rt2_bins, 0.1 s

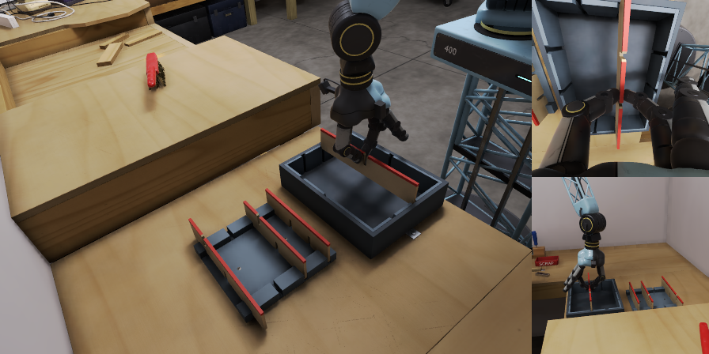R 486 34 117, -12 -1 -99, -97 -19 12, 0, tips 0 -11 175, 30 103 174, 0 11 177, -30 103 174. Camera 885 561 614, -24 -73 -65, -91 40 -12

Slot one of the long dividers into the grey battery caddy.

0 128 128 124 128 128 128 255 128 128 128 128 128 128 128 128 128 128 128 128
